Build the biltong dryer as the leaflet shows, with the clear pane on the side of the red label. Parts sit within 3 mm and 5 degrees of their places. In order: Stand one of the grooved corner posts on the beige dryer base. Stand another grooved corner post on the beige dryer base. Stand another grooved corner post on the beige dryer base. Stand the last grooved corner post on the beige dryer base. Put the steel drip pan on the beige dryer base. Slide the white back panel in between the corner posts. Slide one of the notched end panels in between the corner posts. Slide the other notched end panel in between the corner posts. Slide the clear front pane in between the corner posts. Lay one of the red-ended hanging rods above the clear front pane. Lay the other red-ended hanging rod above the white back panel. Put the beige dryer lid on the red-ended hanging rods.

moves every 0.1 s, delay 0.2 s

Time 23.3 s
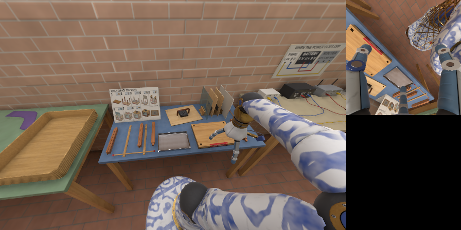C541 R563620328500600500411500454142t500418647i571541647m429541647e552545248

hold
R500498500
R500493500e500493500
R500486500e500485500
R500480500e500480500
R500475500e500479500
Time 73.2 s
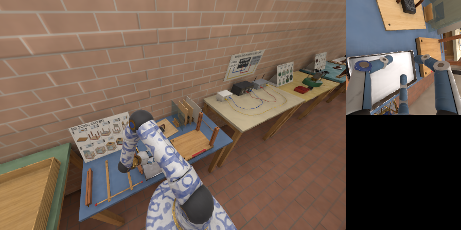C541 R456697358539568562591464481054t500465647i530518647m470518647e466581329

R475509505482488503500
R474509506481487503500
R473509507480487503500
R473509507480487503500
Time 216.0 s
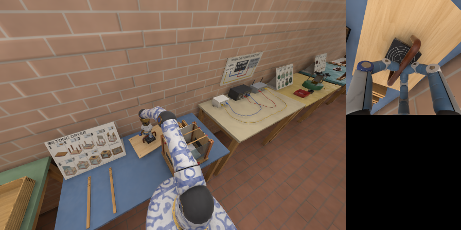C541 R444700406499600501440499580007t500483632i503506632m492506631e490599349

hold
R504485500
R508470501e512481499
R512455502500501500500
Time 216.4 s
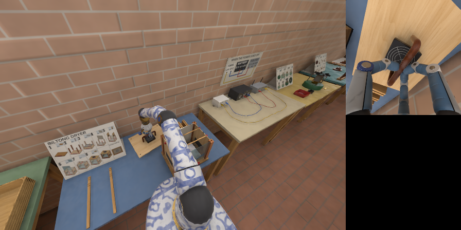C541 R444698406499600501440499580007t500483632i503506632m492506631e490599349

R515445503500502500500
R515440502500503500500
R515437503
R516436503499502500500
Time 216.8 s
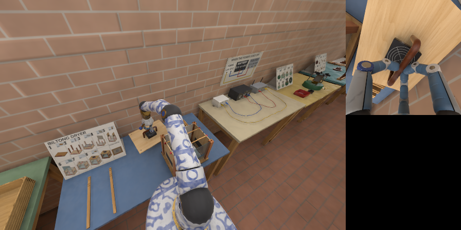C541 R448681407499600502441498581007t500483632i503506632m493507631e496587347

R517438502499503499500
R521439500500503499500
R526443495500502500500
R537457484499503500500e529468480
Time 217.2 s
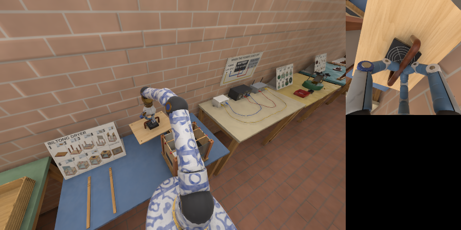C541 R455654408499600502444498583007t500483632i503506632m493507631e501573341

R547473474499503500500
R552487467499502500500
R553495463499502500500
R553499463499502499500
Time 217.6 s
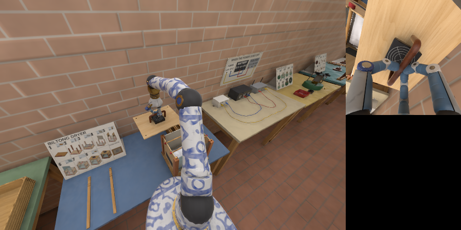C541 R471636402499600503448497585007t500483632i503506632m493507631e513558331

R553500463499502499500
R554499463499503500500
R552499464
R549499466499502500500
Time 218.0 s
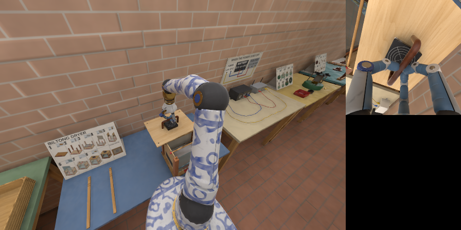C541 R494635386499600503450497587007t500483632i503506632m493507631e524544313

R543500470
R528506480498501499500
R514511490
R505508497
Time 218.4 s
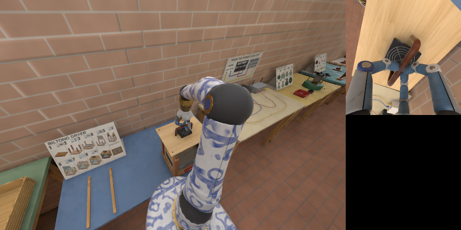C541 R515636371499600504452496588007t500483632i503506632m493507631e526537296

hold
hold
hold
R500499500
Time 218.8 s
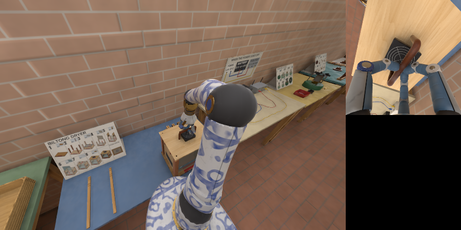C541 R519639369499600502453498588007t500483632i503506632m493507631e526537296

hold
hold
hold
R499501500501501500500
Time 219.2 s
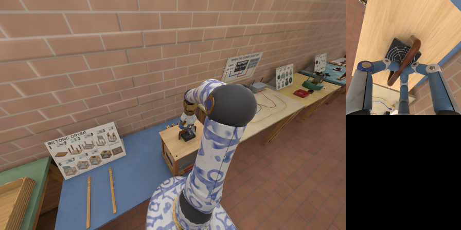C541 R519639369500600502453498588007t500483632i503506632m493507631e526537296

R499503500502501500500
R499502500
R500500499
R500502500
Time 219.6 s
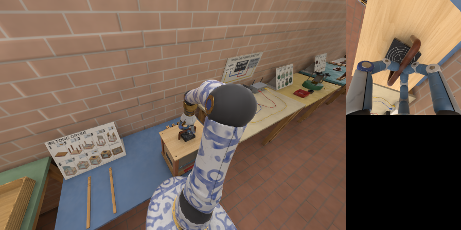C541 R519640369500600503454497589007t500483632i503506632m493507631e526537296

R500505500
R500507500
R500506499
hold
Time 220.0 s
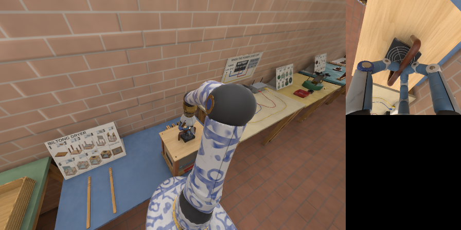C541 R518643369499600504454497589007t500483632i503506632m493507631e527538297

hold
hold
hold
hold
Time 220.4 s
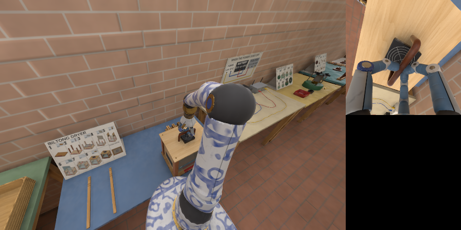C541 R518644369500600504454497589007t500483632i503506632m493507631e527538298

R500500500
R500503500t500518488
Rt500512493i488490486m512491487
Rt500500499i505500496m497499496
Rt500492501i518507501m486506501
Rt500491501i520508501m485506502
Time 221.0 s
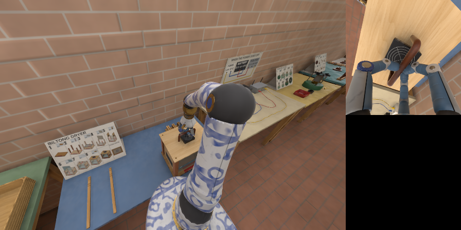C541 R518645369500600504454497589007t500483632i503506632m493507631e527538298

Rt500491501i519507502m485506503
Rt500497500i508503501m494503501
Ri501500501
hold
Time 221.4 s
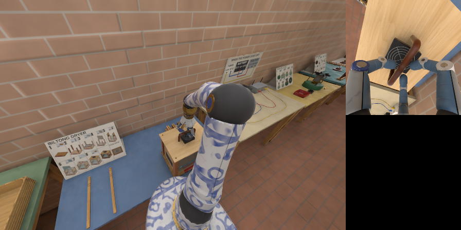C541 R518645369500600504454497589035t500474633i522513632m479512632e527538298

hold
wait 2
R500491500t500495500i505503500m496503500
R500480500t500491505i510506507m491505507
R501471500t500491506
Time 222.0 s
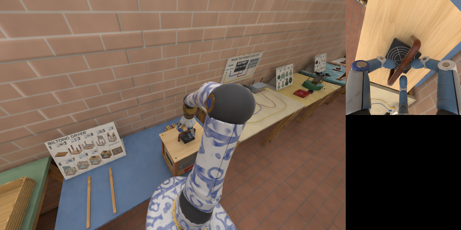C541 R518645369500600504454497589038t500473633i523513633m477513632e527538298

R501466501t500495504
R500466501i501501501
R500467500t500499501
R500472500t500499500
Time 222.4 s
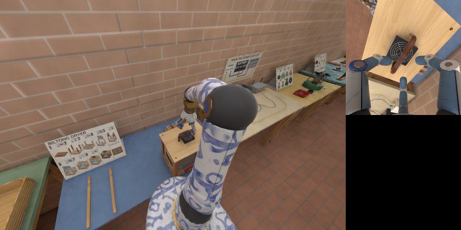C541 R519633369500600504454496589058t500464638i532519639m468518639e524536293

R500479500t500500499
R500489500t500499501
Rt500499501
hold
